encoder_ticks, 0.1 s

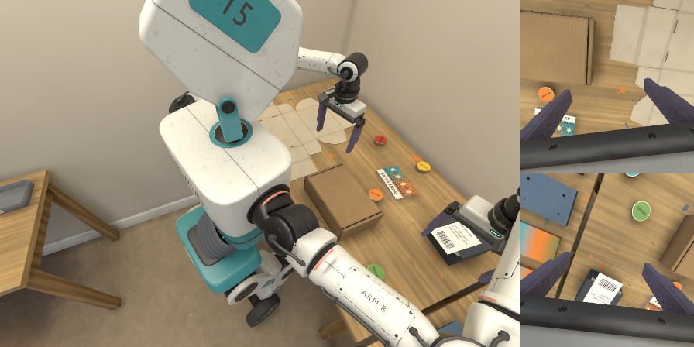R joints 153 84 -135 101 99 -106 16, 366 -488 191, 0 0 -100, 0 100 0, 128. L joints 103 6 -85 81 -78 98 -103, 440 -31 185, 0 0 -100, 0 100 0, 128. Torso joints 283. Base. Camera -101 -384 794, 32 51 -80, 80 -59 -6
3787,2999,511,3197,3177,840,2231,128,3215,2116,1084,2972,1155,3165,873,128,283,0,0,2048

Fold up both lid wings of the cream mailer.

3787,3001,511,3196,3176,841,2230,128,3215,2113,1084,2970,1155,3166,874,128,283,2,0,2066
